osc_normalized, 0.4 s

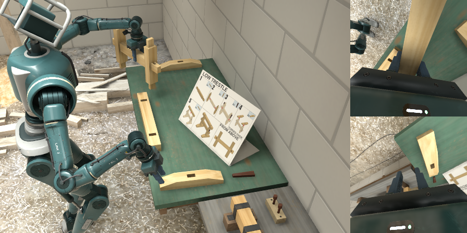R 386 -502 146, 38 -14 -91, 42 91 4, 33. L 534 329 222, 0 0 -100, 94 33 0, 36. Base. Camera 93 -1452 1220, 27 74 -61, 94 -35 0

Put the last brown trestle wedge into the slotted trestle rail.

[0.000, 0.000, 0.000, 0.000, 0.000, 0.000, 0.39, 0.000, 0.000, 0.000, 0.000, 0.000, 0.000, 1.00, 0.091, -0.373, 0.195]
